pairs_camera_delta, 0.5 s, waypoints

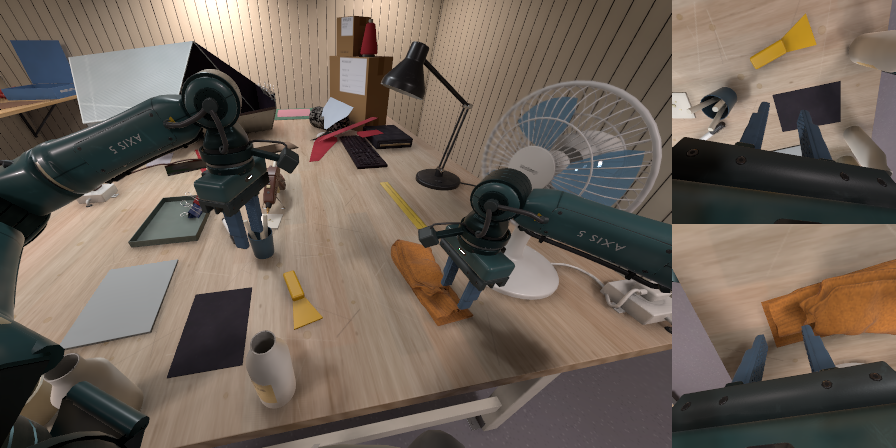R 227 127 468, -1 80 60, -22 -58 78, 44. L -150 16 427, 0 81 59, -27 56 -78, 36. Base. Head 20 36. Camera 1203, 0 -81 -59

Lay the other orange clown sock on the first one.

R: position x=+0 y=+44 z=+20 rotation rx=+0.8 ry=-2.1 rz=-1.4 | L: position x=+0 y=+0 z=+0 grip=-1 | base forward=+0 left=+0 turn_left=+0.0
